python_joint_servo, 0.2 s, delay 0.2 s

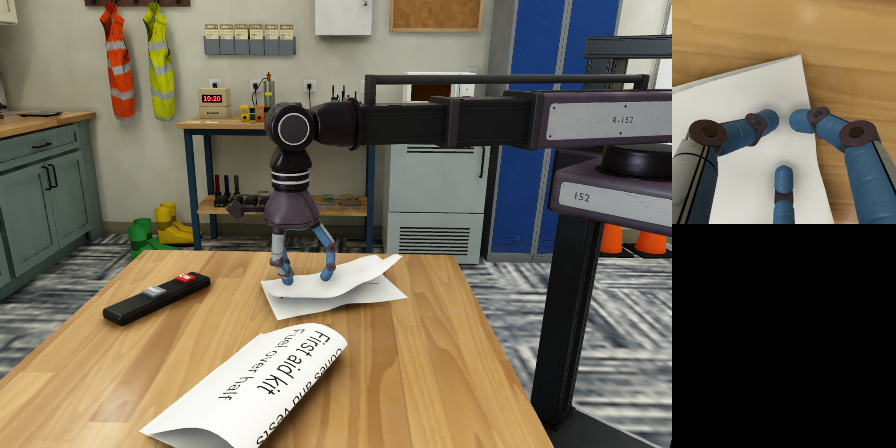R joints 27 131 131 0 -90 132, 676 -319 920, 0 0 -100, -94 -35 0, 38, tips 0 -14 147, 12 7 146, -47 27 146. Torso joints 686. Camera 1148 289 1260, -65 -69 -31, -73 68 1
arm.servo_j([0.472, 0.131, 0.131, 0.001, -1.570, 2.309])
arm.gripper.move(0.038)
arm.move_thumb(0.000, -0.014, 0.147)
arm.move_index(0.012, 0.007, 0.146)
arm.move_middle(-0.047, 0.027, 0.146)
torso.move(0.686)

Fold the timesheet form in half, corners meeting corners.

arm.gripper.move(0.039)
arm.move_thumb(0.000, -0.013, 0.147)
arm.move_index(0.012, 0.007, 0.147)
arm.move_middle(-0.047, 0.028, 0.147)
torso.move(0.681)
